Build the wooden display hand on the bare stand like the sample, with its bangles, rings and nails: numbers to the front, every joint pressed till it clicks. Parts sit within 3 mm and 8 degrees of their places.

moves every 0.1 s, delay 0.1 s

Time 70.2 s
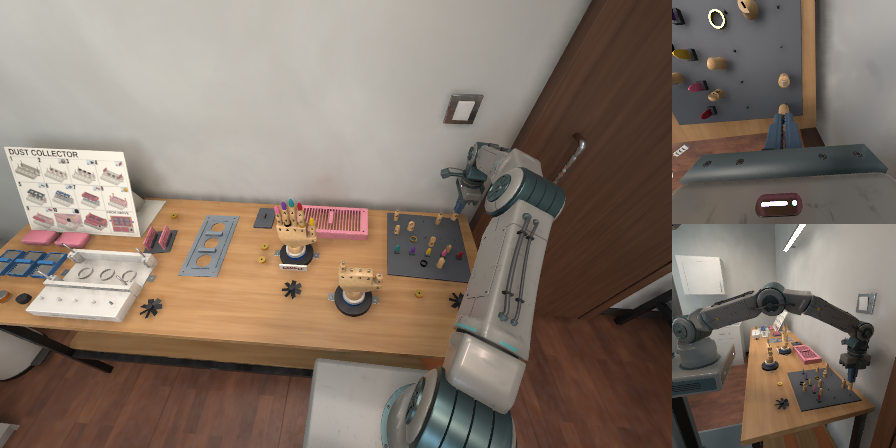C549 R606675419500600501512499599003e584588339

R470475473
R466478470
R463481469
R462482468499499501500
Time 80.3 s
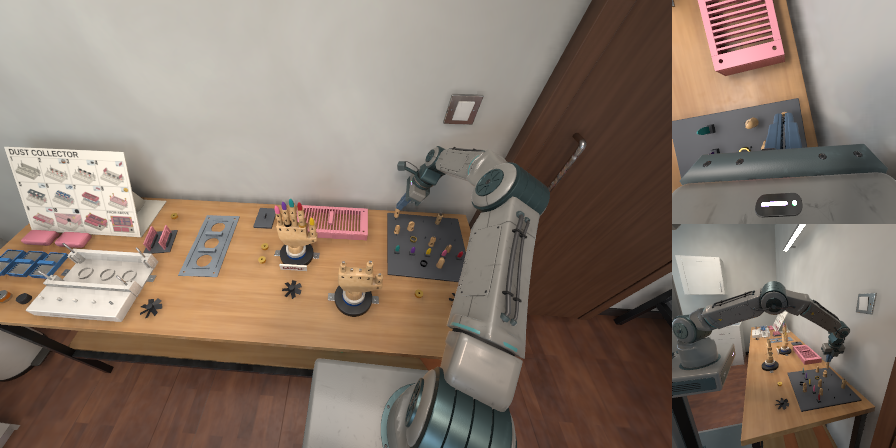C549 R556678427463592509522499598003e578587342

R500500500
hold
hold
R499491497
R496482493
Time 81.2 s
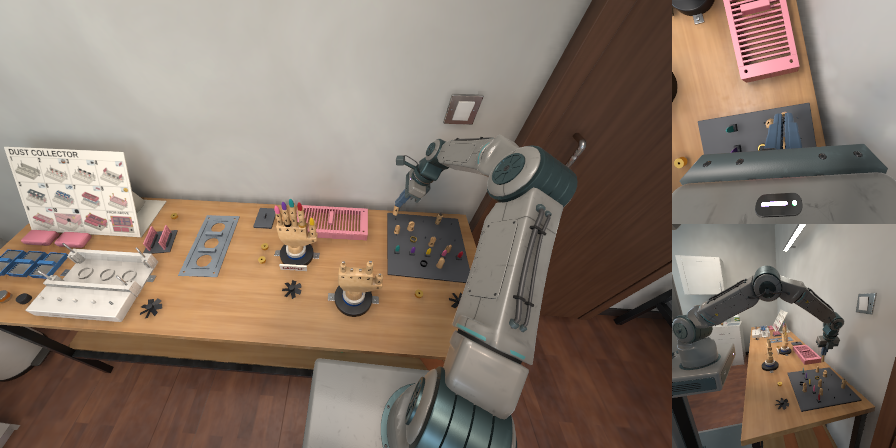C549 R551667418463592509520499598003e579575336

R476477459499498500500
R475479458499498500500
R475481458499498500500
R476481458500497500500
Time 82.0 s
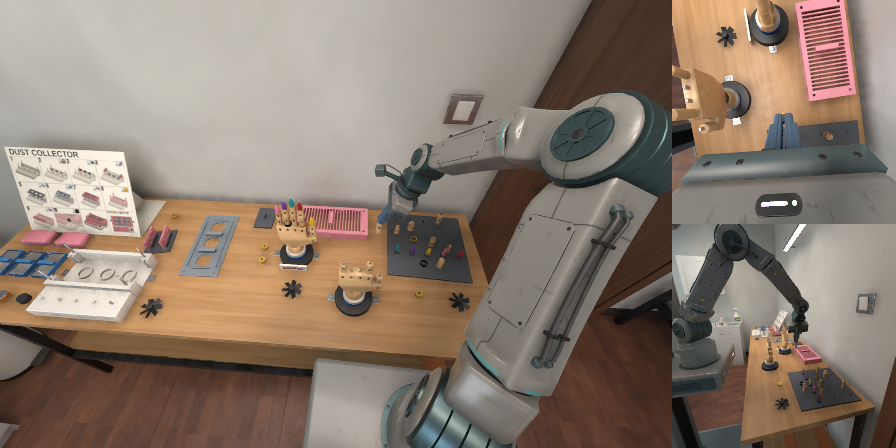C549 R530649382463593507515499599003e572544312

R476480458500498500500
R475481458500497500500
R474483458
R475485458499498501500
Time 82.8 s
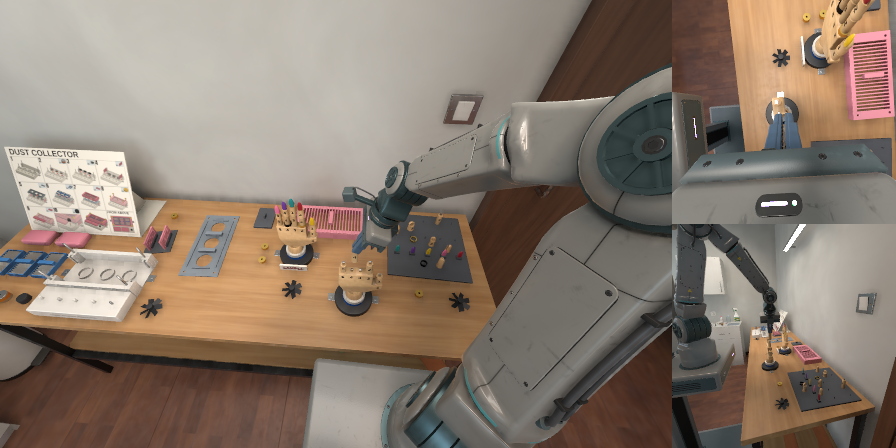C549 R510638348463593505509499600003e556526284

R498507497
hold
hold
hold
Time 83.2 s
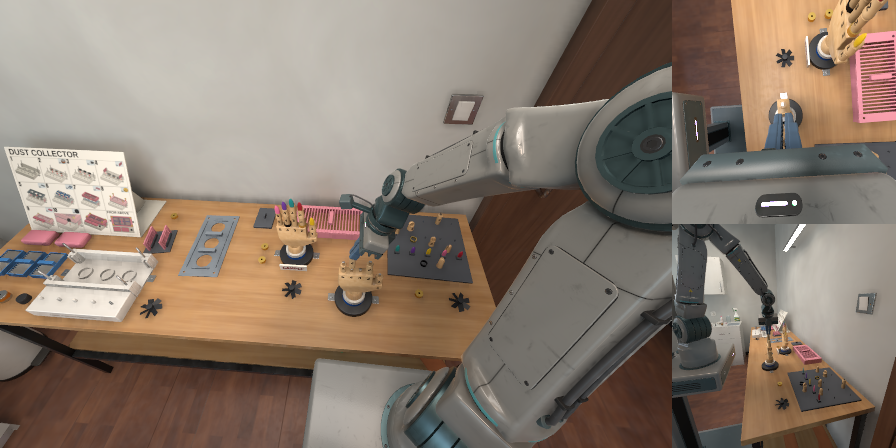C549 R509641347463593504508499600003e556526285

hold
R500506499
R500511499
R500510500
R500507500
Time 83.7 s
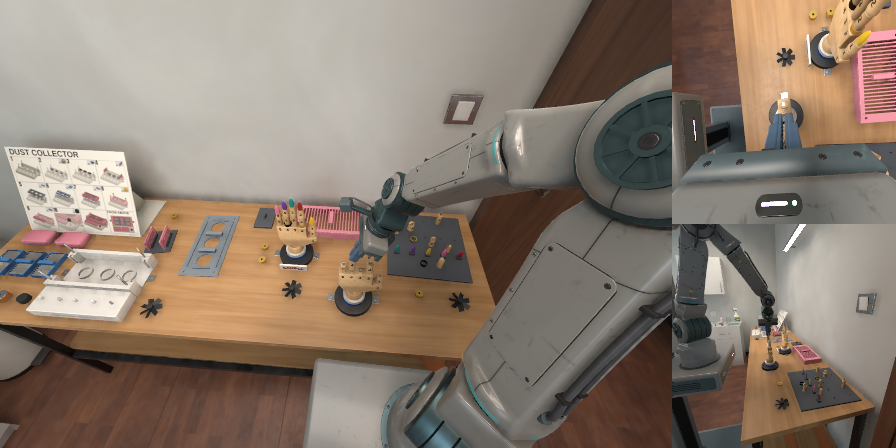C549 R509643346463593504508499600003e557527287

R500504500
hold
hold
hold
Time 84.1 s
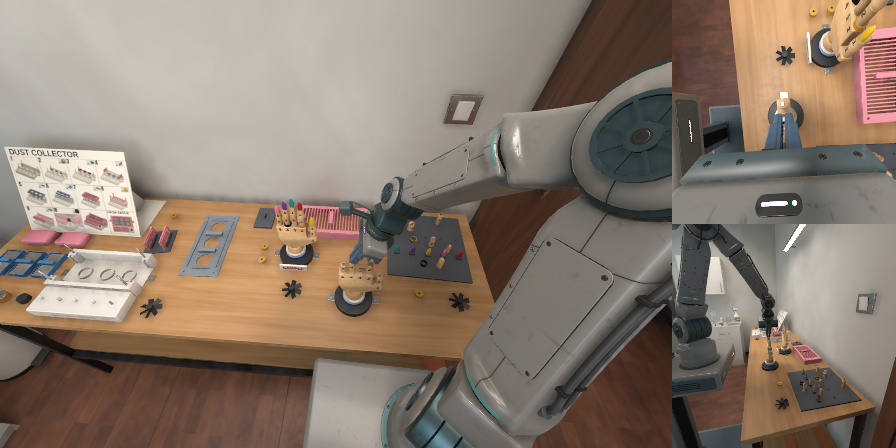C549 R509645346463593504508499600003e558528289

R500504500
R500508500
R500511500
R501514499
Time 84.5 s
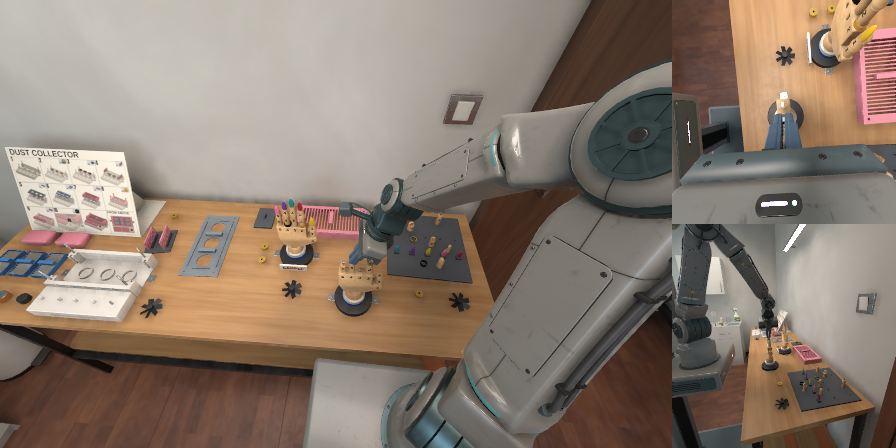C548 R509646347462592504508499600004e559528290

R500513500
hold
hold
R500506500
R500500500
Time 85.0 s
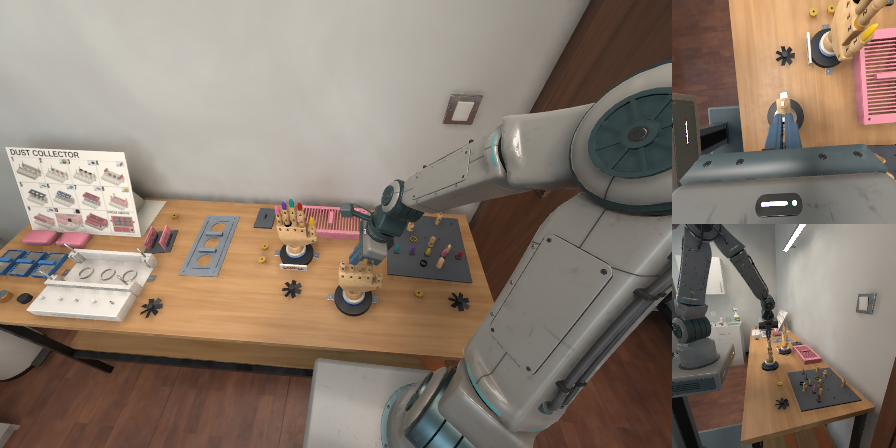C548 R509647347462592505508499600003e560529292

R500499500
hold
hold
R500498500500500500515
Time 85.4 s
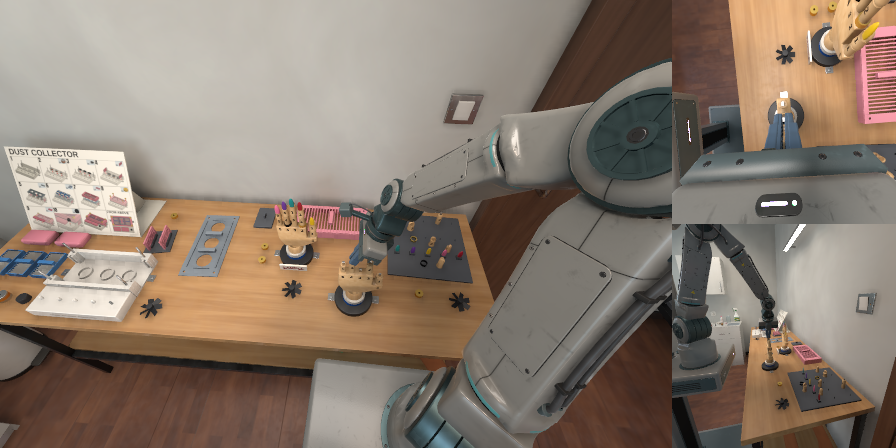C549 R509646346463593504508499600003e559528290

hold
hold
hold
R502497502
R506490505
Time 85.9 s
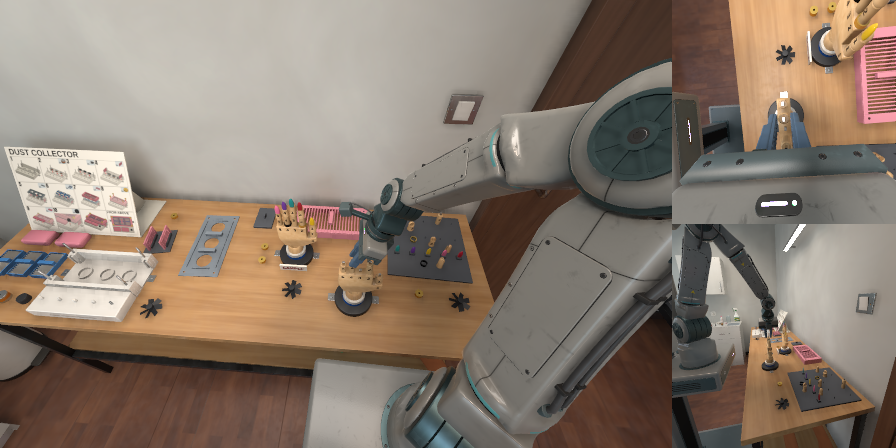C549 R509646346463593504508499600018e559528290

R515488513500500499500
R526493523500500497500
R534501531499500496500
R539508535499501496500
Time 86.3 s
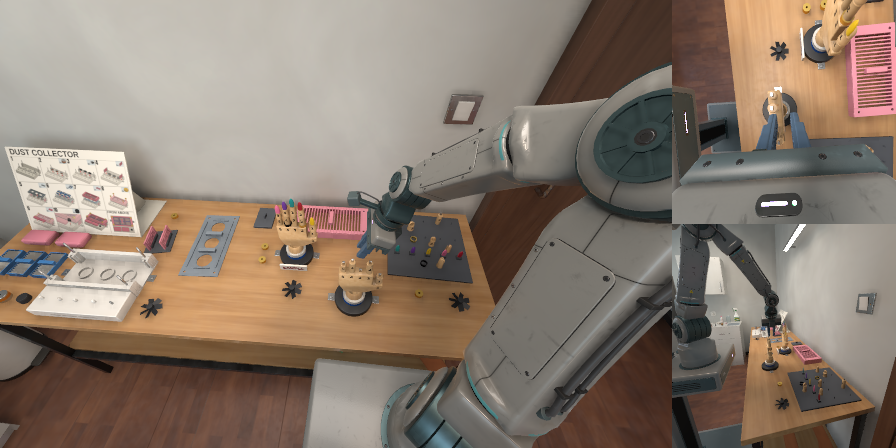C549 R516642352465594504508499600018e560528289

R541512536500501495500
R540514535500500495500
R539515535500500495500
R540516536500501494500
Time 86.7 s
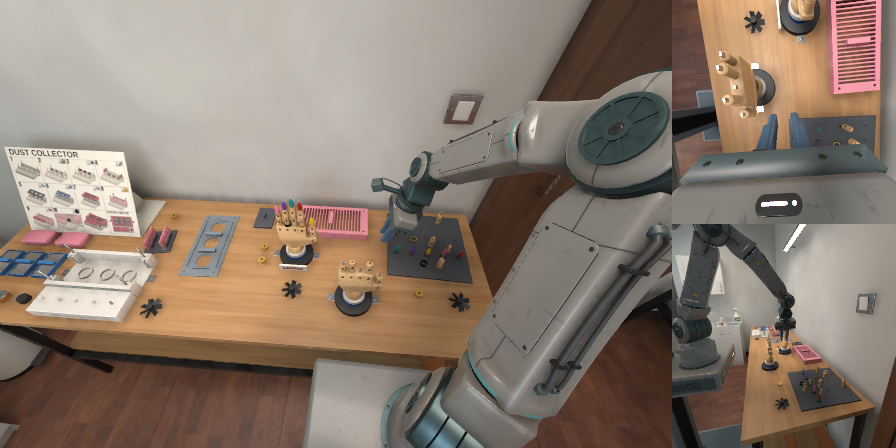C549 R533646367471596503509499600018e567534300

R540516535500501494500
R540516535500500495500
R540516536500500495500
R540516536500501495500
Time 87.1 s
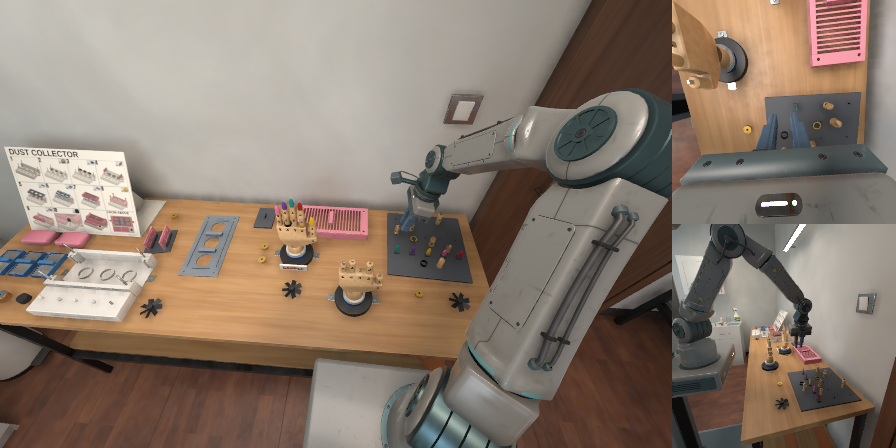C549 R551653383478598503509499600018e573544311

R539515535500501494500
R540515535500500494500
R539515536500500495500
R539516536500501495500
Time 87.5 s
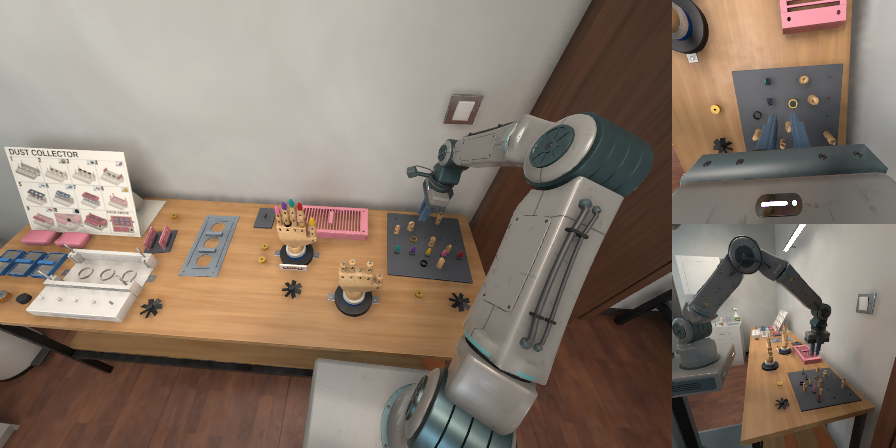C549 R568660399486599502510499600018e578556323

R539518535500501495500
R538519534500500495500
R535521531500500495500
R528522526500500495500
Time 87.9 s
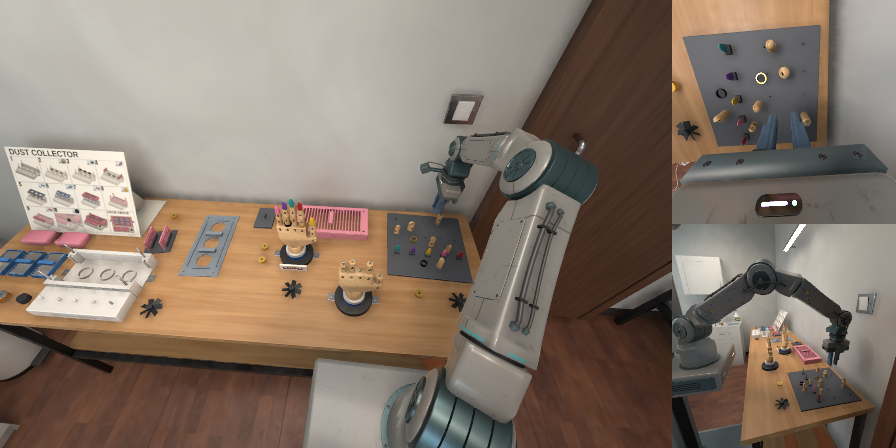C549 R585668414493600501511500599018e581572334

R519520518500500496500
R510517510501500497500
R505511504
R502505501
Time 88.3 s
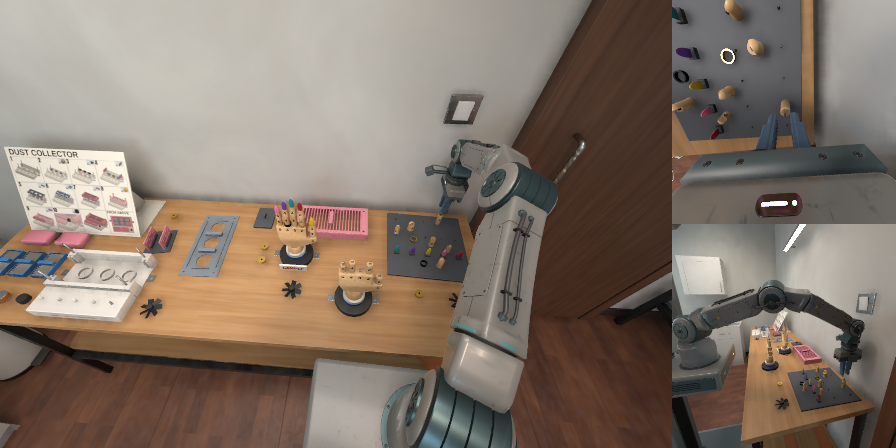C549 R594677422499600501511499599018e580587340

hold
hold
hold
hold
R499506500
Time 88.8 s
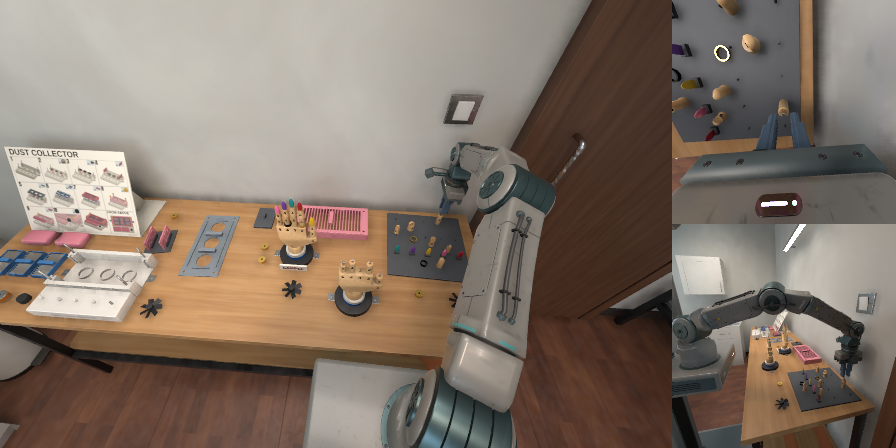C549 R595678422499600501511499599018e580587341

R499513500
R500514500
R500509500
R500504500
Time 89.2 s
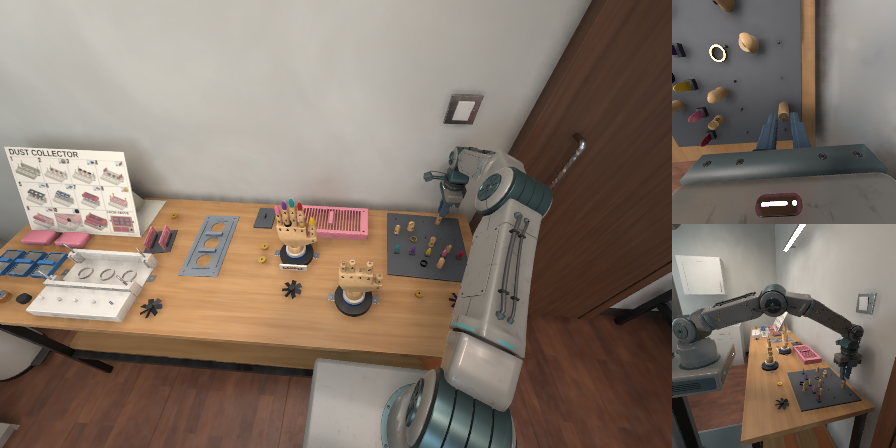C549 R595682422499600501511499599018e580590341

hold
hold
hold
R500500500500500500482
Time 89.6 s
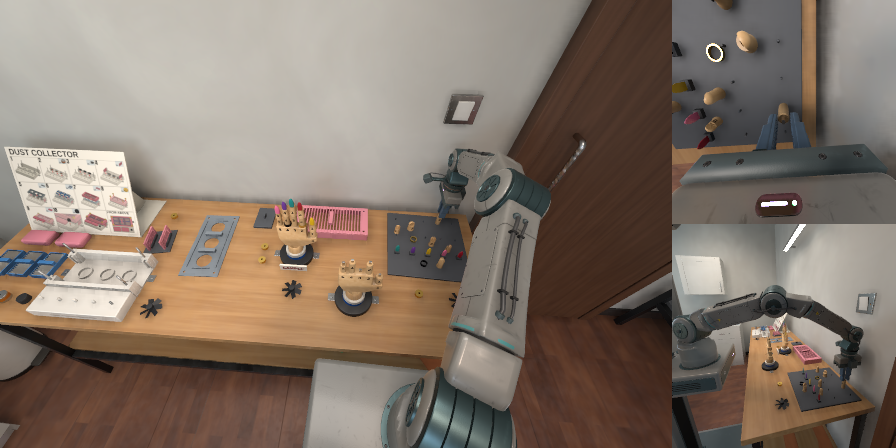C549 R595683422499600501511499599018e580590342

hold
hold
hold
R500497500
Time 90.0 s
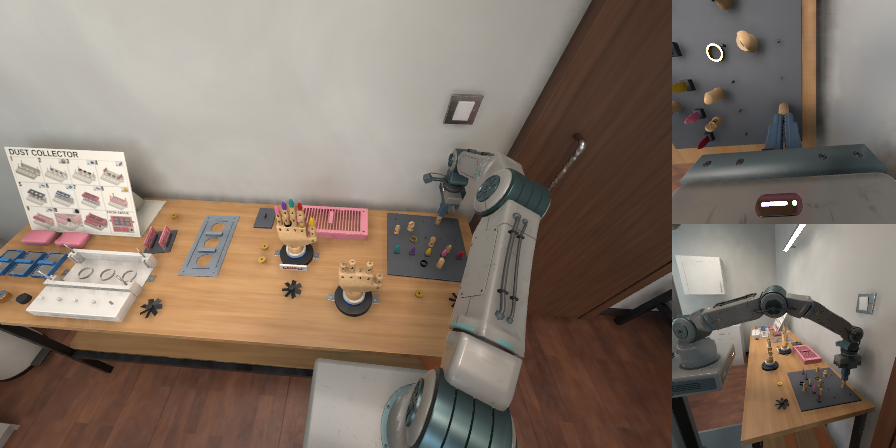C549 R595683422499600501511499599003e580590342

R500492500
R500489500
R500488500
R500491500
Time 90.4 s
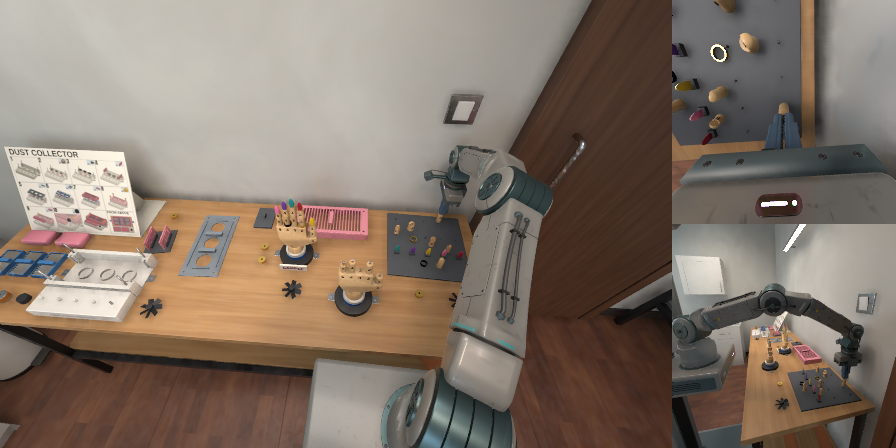C549 R595680422499600501511499599003e580589341

hold
hold
R500500500
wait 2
R497491498
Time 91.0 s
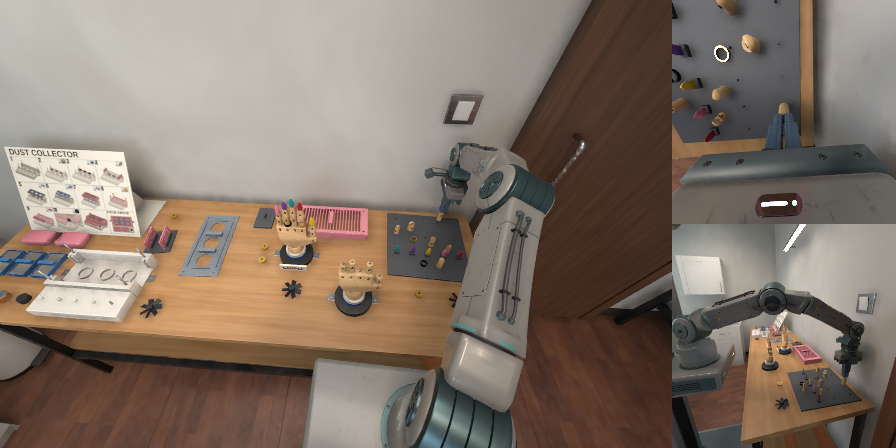C549 R595678422499600501511499599003e580587341

R493482496
R484474492
R474472487499500500500
R466470483
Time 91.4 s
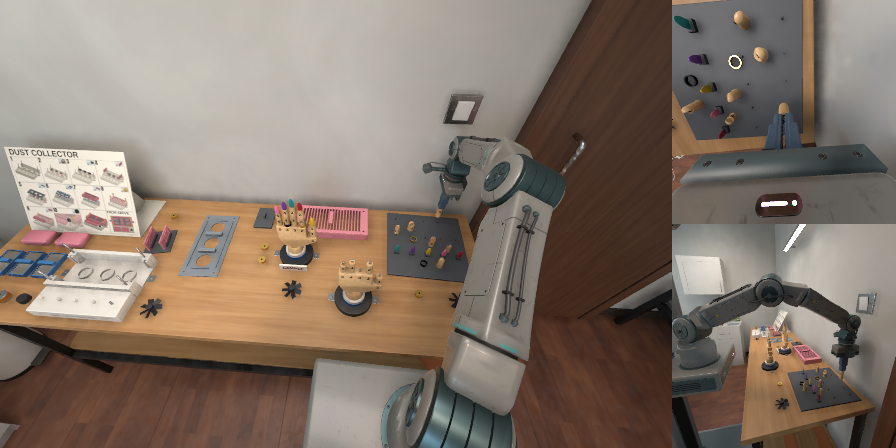C549 R590670420499600501511499599003e579580339

R461472481e488463483
R459474480
R459476479
R458477478500499501500
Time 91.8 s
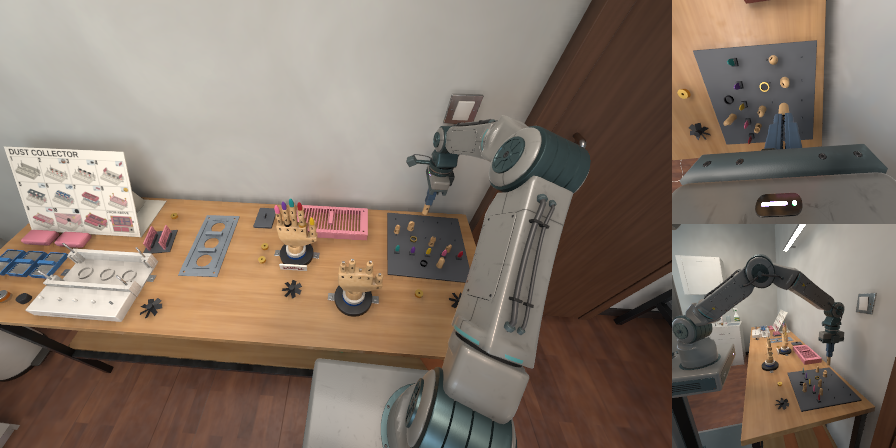C549 R573658411500600501511499599003e573564332

R459477477
R460477475
R461477474
R463477471
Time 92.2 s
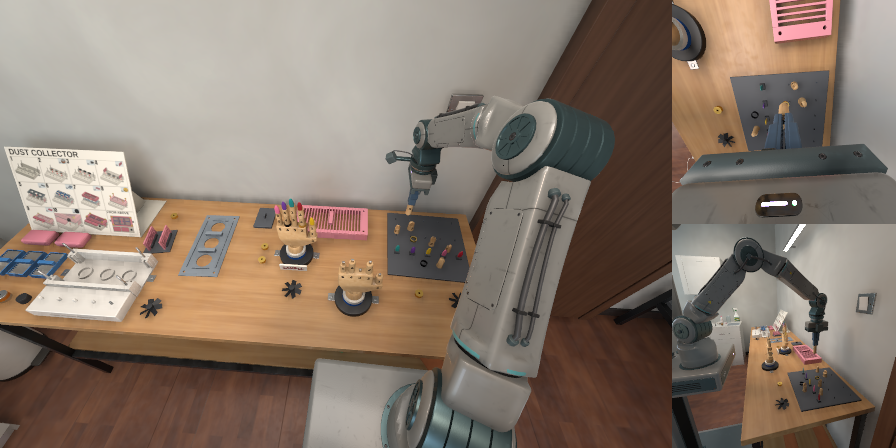C549 R555648401499600501510499600003e565551323

R465477469
R467477467499499500500
R469477465
R471477463
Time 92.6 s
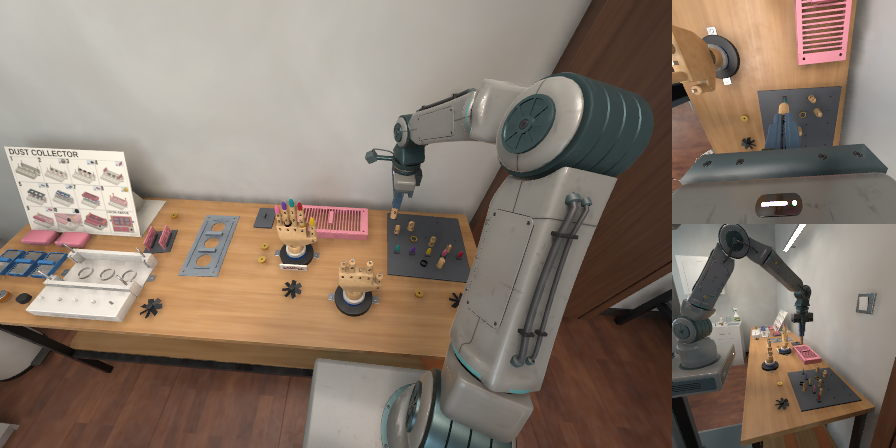C549 R540638387499600501509499600003e558539312

R473477462
R474478460
R476479459500499501500
R476483457
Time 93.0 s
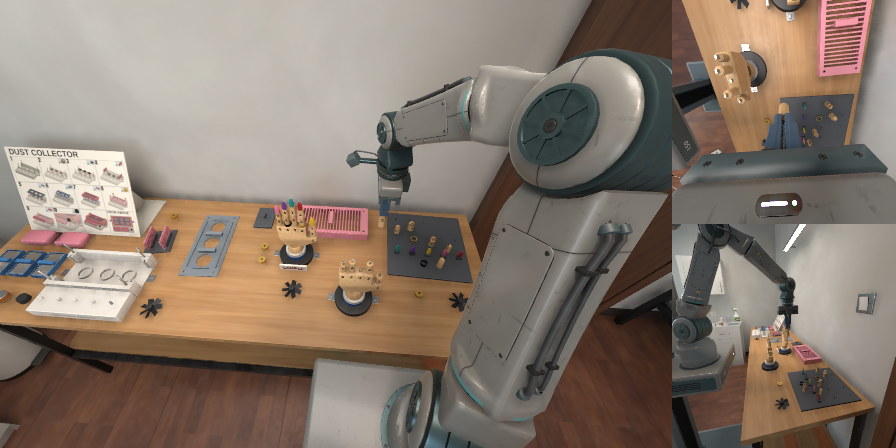C549 R528629370499600501509499600003e550529297

R476490456
R477505458
R479519463
R486528476
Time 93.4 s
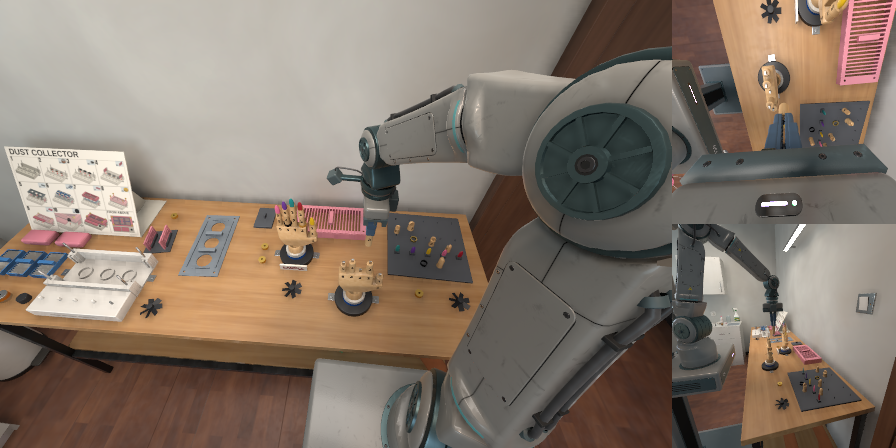C549 R518628351499600502508499600003e543523280

R493530487
R497526495
R499518498500499500500
R500509500
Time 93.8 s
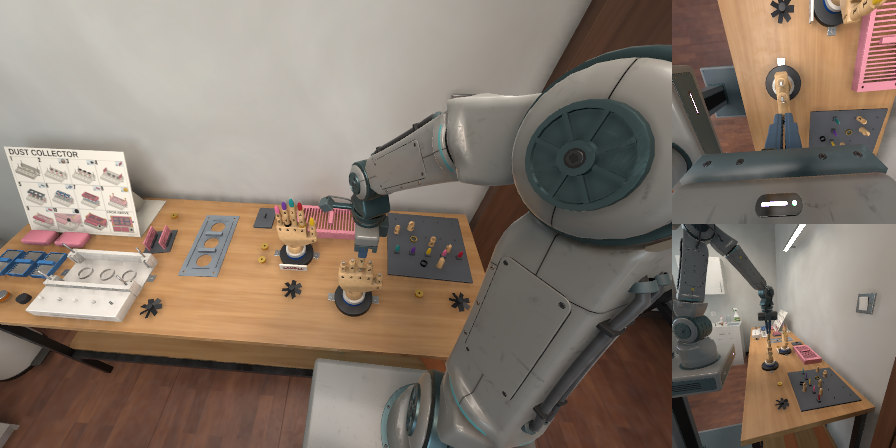C549 R515639346499600501508499600003e542524283

hold
hold
hold
hold
R500505500
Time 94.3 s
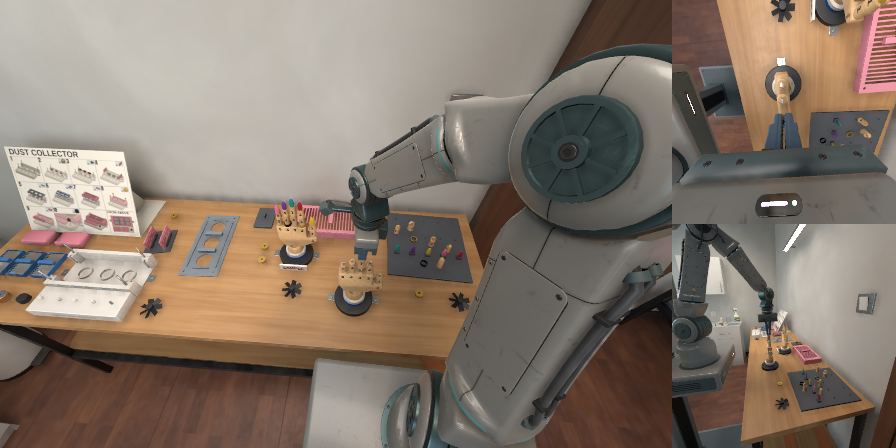C549 R515641346499600501507499600003e543524285

R500510499
R500510500
R501507500
R500504500
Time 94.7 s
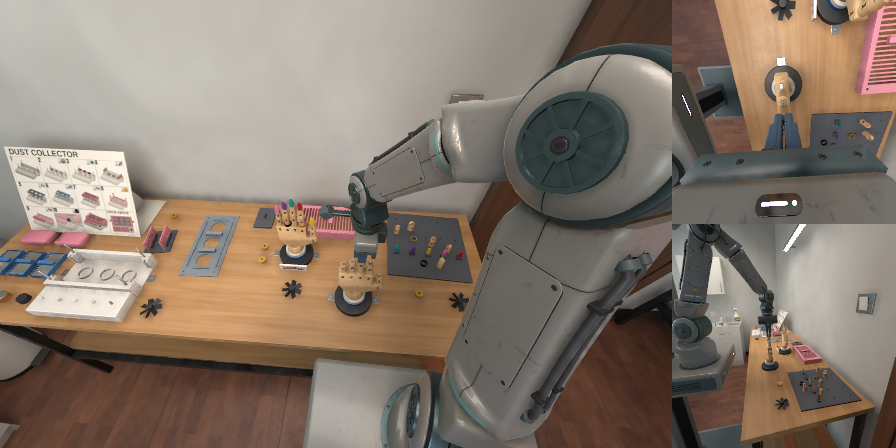C549 R515644346499600501507499600003e543525287

hold
hold
hold
R500504500
R500509500
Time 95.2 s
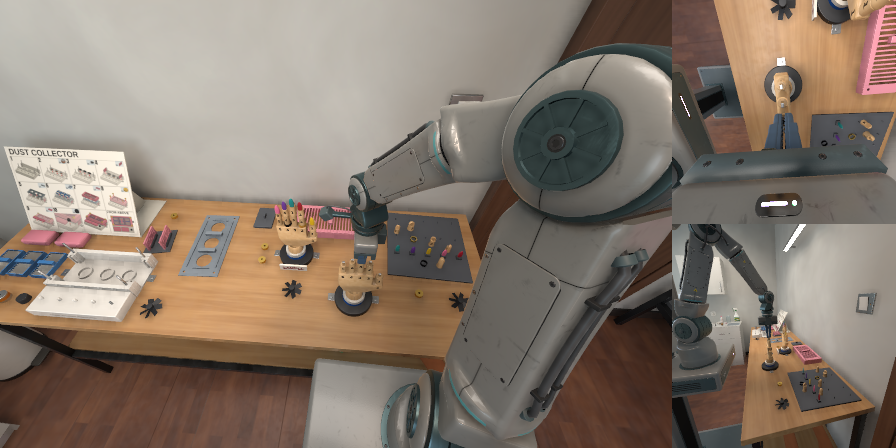C549 R515645346499600501507499600003e543525288

R500511500
R500514500
R500514500
hold
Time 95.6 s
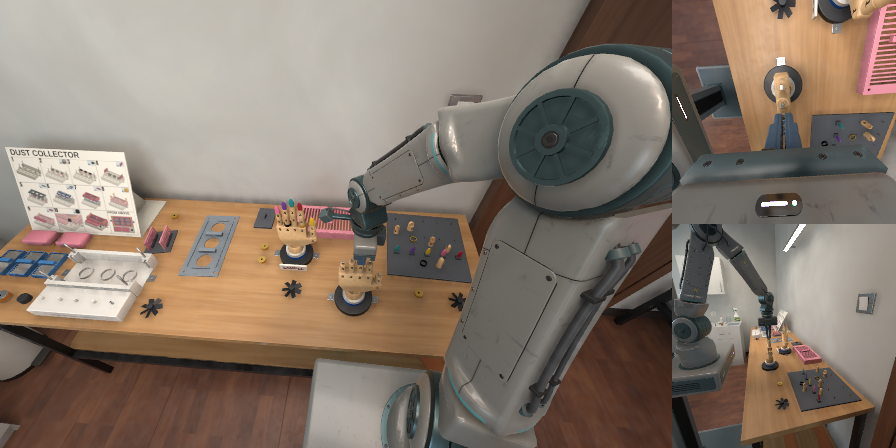C548 R514646347499600501507499600003e543526290

hold
R500506500
R500500500
R500498500
hold
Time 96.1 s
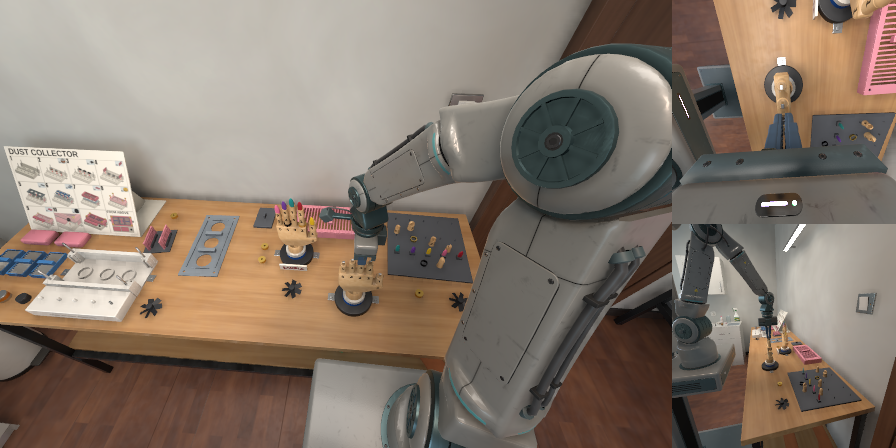C549 R515646346499600501507499600003e543526289

hold
R500498500500500500533
hold
hold
hold
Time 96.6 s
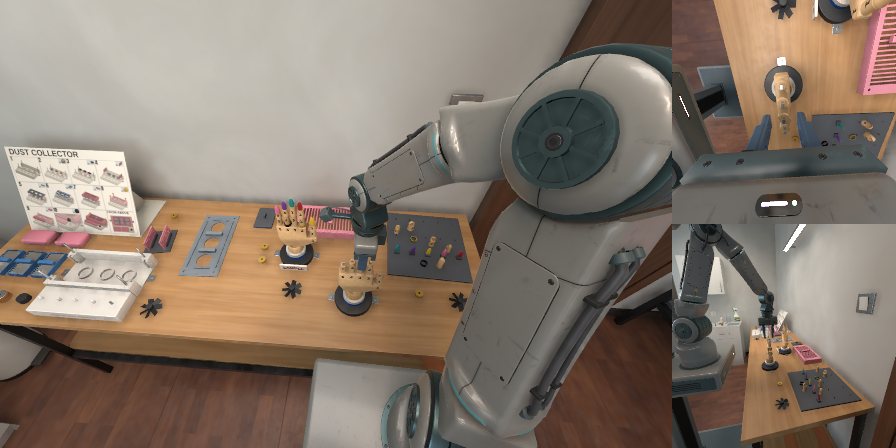C549 R515645346499600501507499600036e543526289

R502496501
R504489502
R513487507500498500500
R527492514500497500500
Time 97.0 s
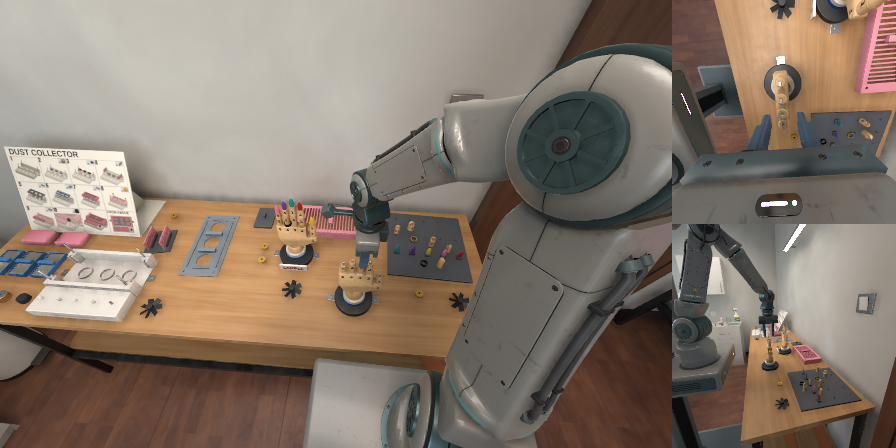C549 R516642347499600501506499600036e543525287

R537502520500496500500
R541512522500495500500
R543516523500495500500
R543518522500495500500
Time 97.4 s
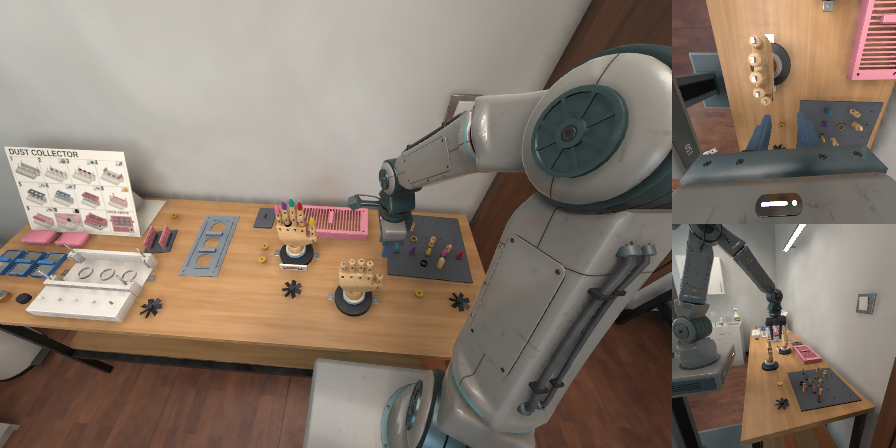C549 R532644355499600501500499600036e549526290

R542518522500495500500
R542518522501494499500
R542519522501494499500e528517521
R542520522500495499500
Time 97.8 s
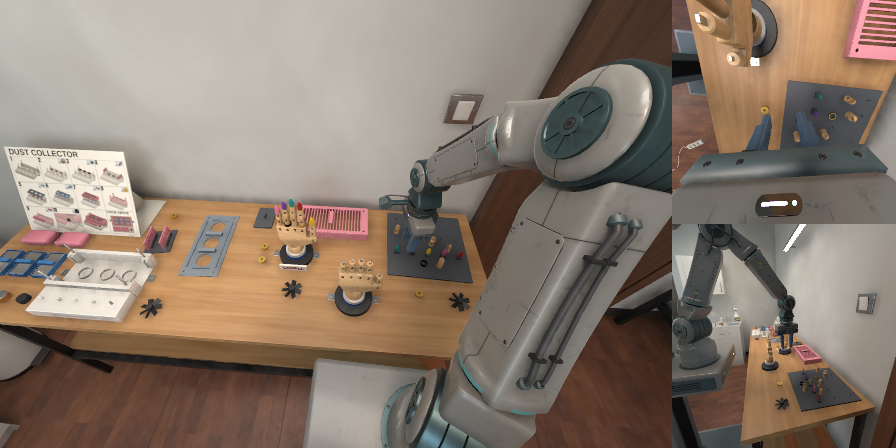C549 R551652365499600501491499600036e559532300

R539524521500495500500
R534530518500495500500
R527537514501495499500
R521543511501495499500
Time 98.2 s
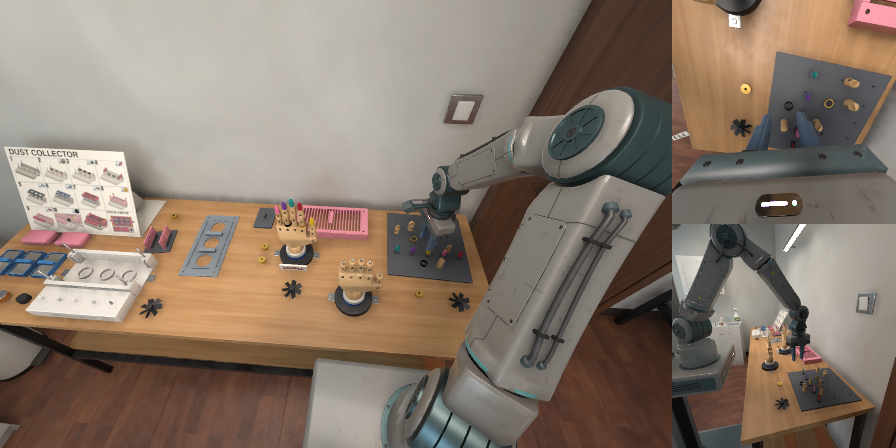C549 R567664374499600500484500599036e571542310

R513543507500495500500
R507539504500495500500
R503531501501496499500
R501521501501497499500
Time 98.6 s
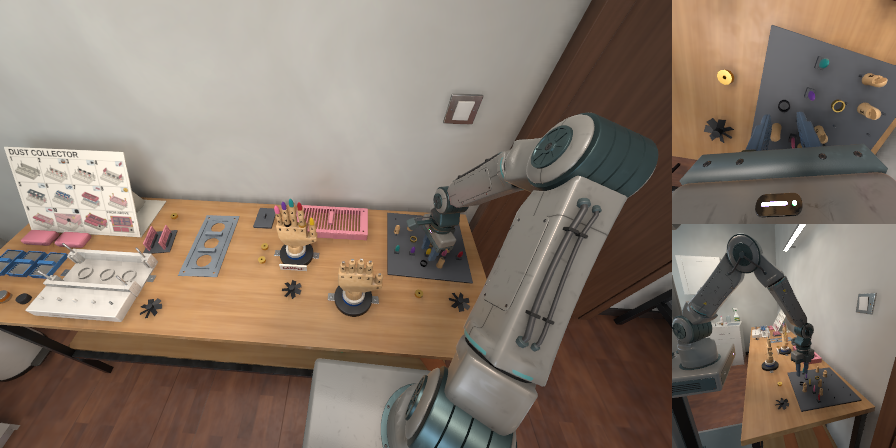C549 R572682376499600500476500597036e577554320

R500512500
hold
hold
hold
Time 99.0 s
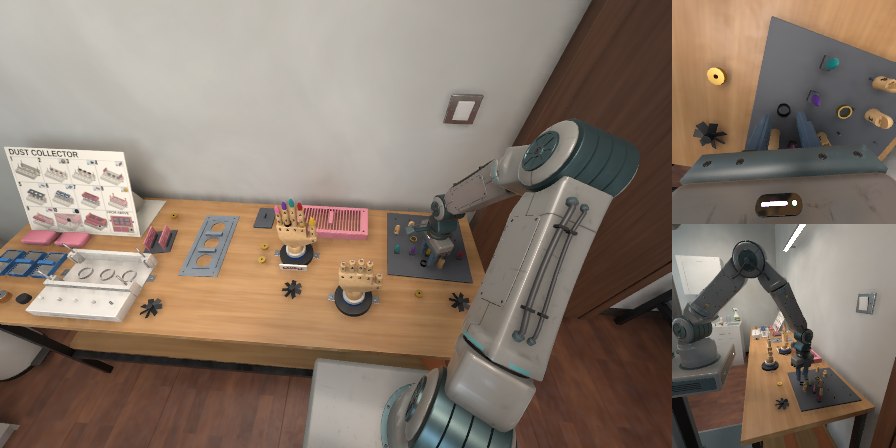C549 R572687377500600501474499597036e578557324

hold
hold
R499509500
R499518500
R500518501
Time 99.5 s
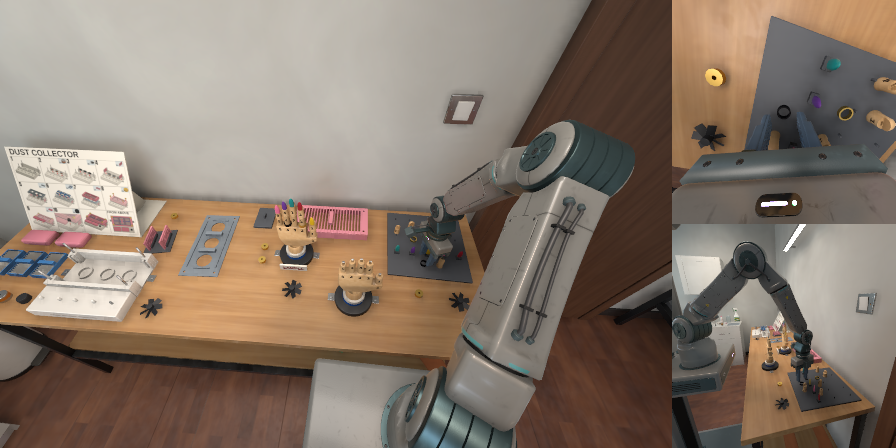C549 R572689377500600501474499597036e578558325

R501513500
R500509499
R500506500
R500503500
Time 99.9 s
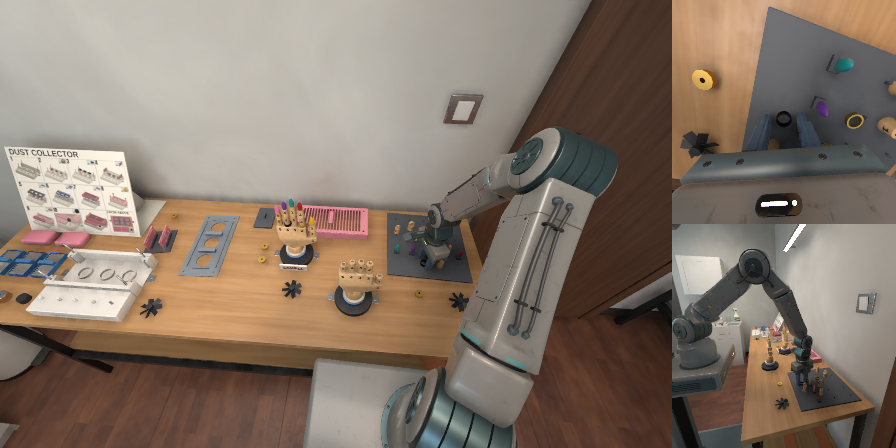C549 R572695377500600501475499597036e578562328

hold
hold
hold
R500500500500500500464
hold
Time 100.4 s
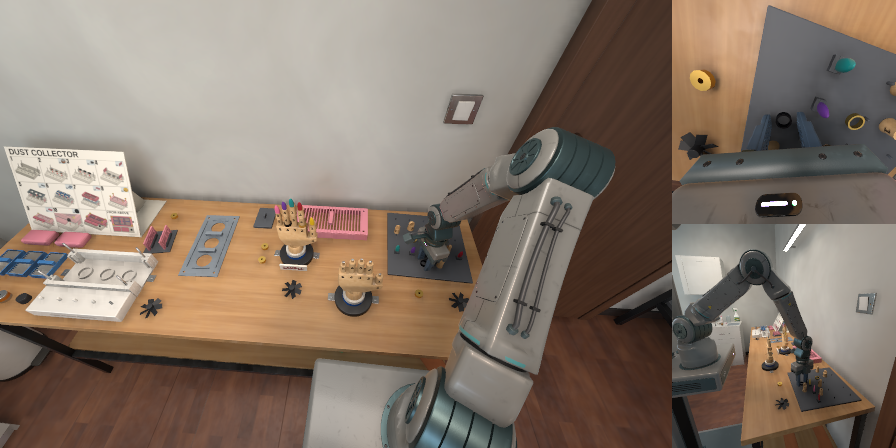C549 R572695377500600501475499597036e578563328

hold
hold
R500497500
R500493500
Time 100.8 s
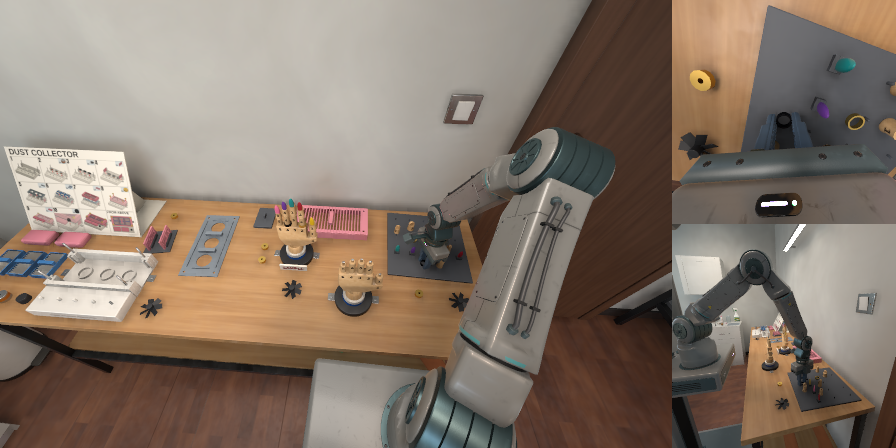C549 R572695377500600501475499597022e578563328

R500489500
R500488500
R500491500
hold
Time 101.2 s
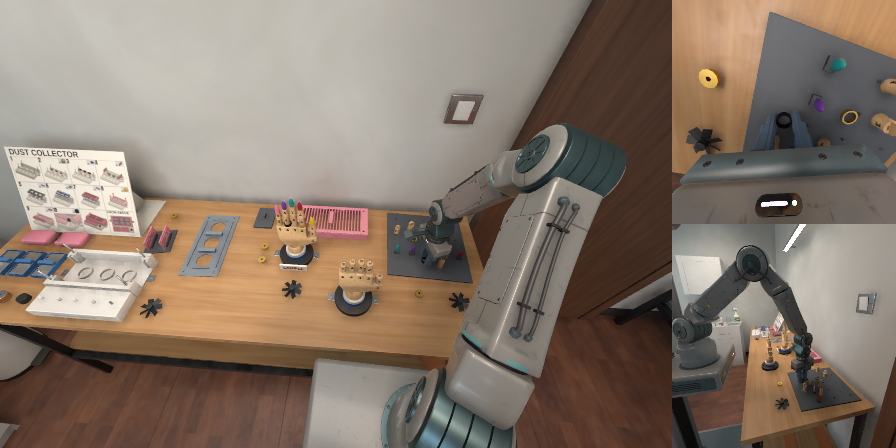C549 R572691377500600501475499597022e578560326

hold
hold
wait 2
R498491499
R495480497500501500500
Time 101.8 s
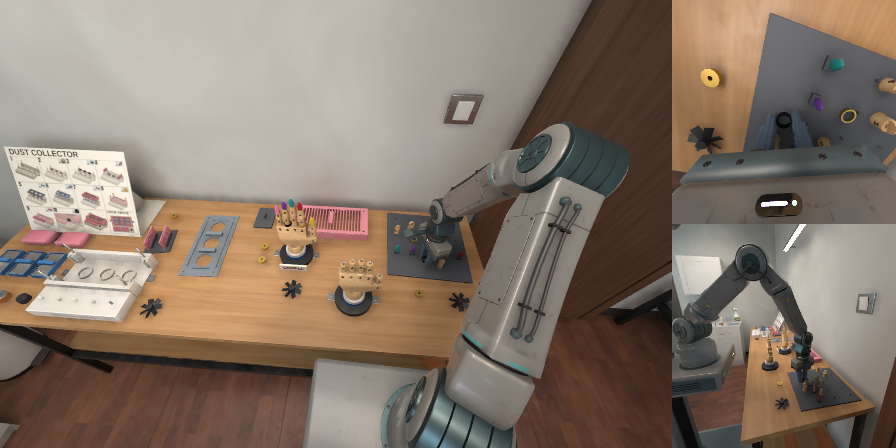C549 R572690376500600501475499597022e578559326

R487470494500502500500
R478465490500504500500
R470464486499505500500
R465464483499505500500
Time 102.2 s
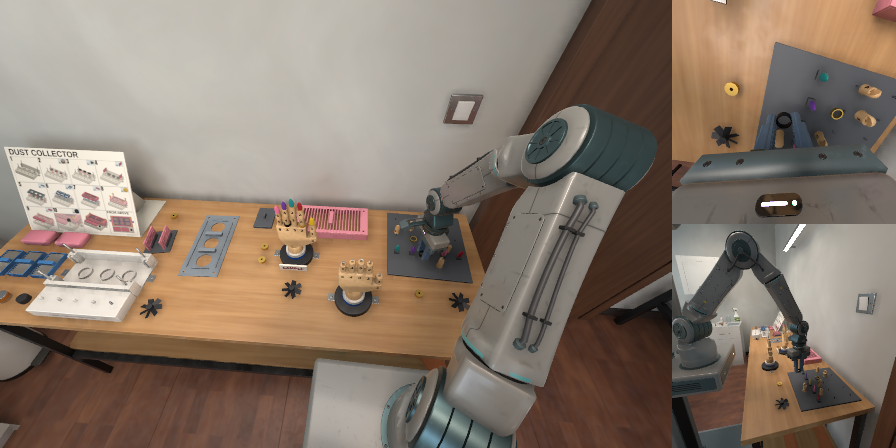C549 R565677373500600501479499598022e574550319

R463465482500505500500
R462467482500505500500
R461468481499506500500
R461468482499506500500
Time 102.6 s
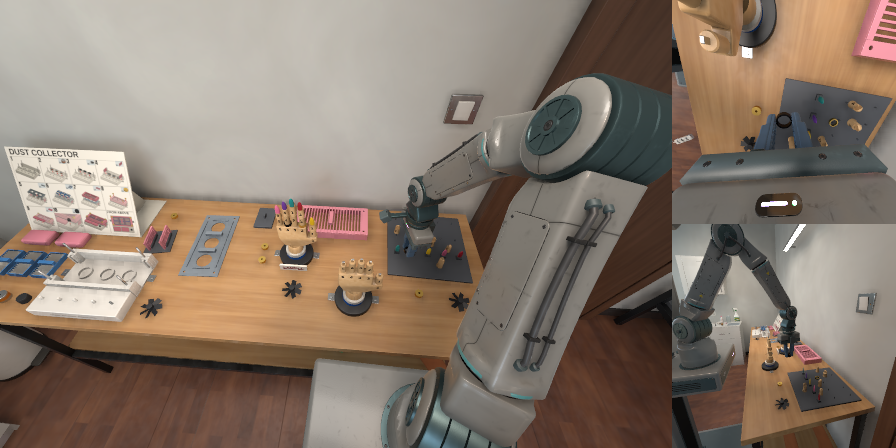C549 R549662365500600501486499599022e562538309

R462467482499505500500
R462467481500505500500
R461468482500506500500
R461469481499506500500
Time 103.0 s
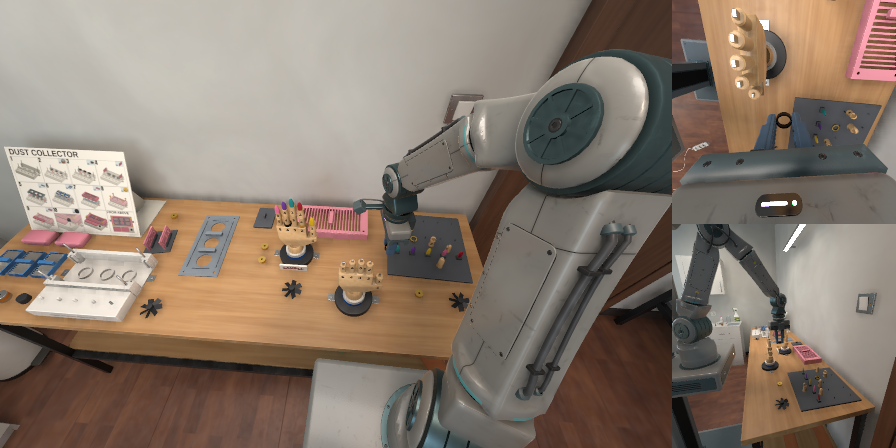C549 R532647357501600501495499600022e551529297

R460471481499505500500
R460477481500505500500
R466495484500505500500
R475512488499504501500
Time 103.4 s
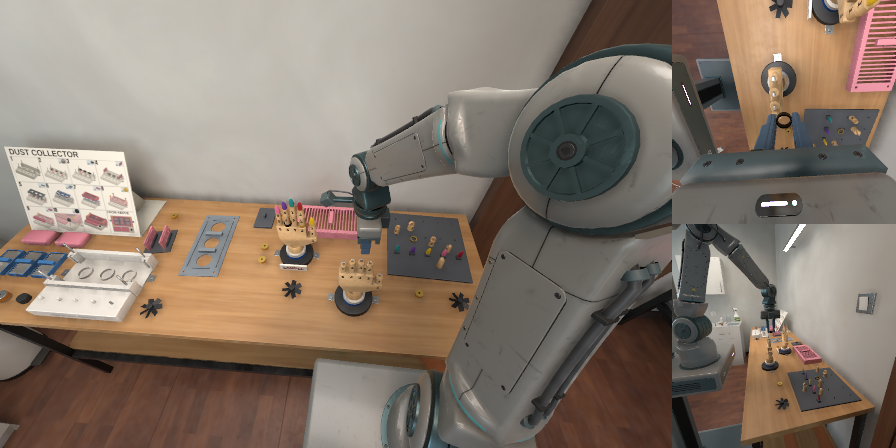C549 R514636349501600501503499600022e543524285

R486518494499503501500
R495516498500502500500
R499509499
R500503500
